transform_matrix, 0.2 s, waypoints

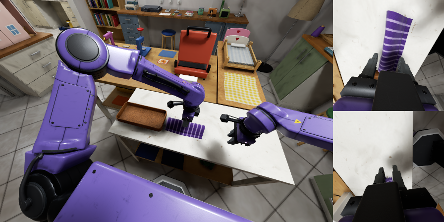R 405 -200 112, 10 1 -100, -99 -2 -10, 24. L 457 19 92, 9 1 -100, -100 -3 -9, 56. Base. Camera 121 22 596, 57 18 -80, 31 -95 0
right matrix: 0.025 -0.995 0.099 0.405 -1.000 -0.024 0.012 -0.200 -0.010 -0.099 -0.995 0.112; gripper: 0.024
left matrix: 0.034 -0.996 0.086 0.457 -0.999 -0.033 0.009 0.019 -0.006 -0.086 -0.996 0.092; gripper: 0.056
base: 0.000 0.000 0.000

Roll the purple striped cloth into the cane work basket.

right matrix: 0.024 -1.000 0.003 0.403 -1.000 -0.024 -0.001 -0.224 0.001 -0.003 -1.000 0.115
left matrix: 0.033 -0.999 0.003 0.466 -0.999 -0.033 0.001 0.003 -0.001 -0.003 -1.000 0.085
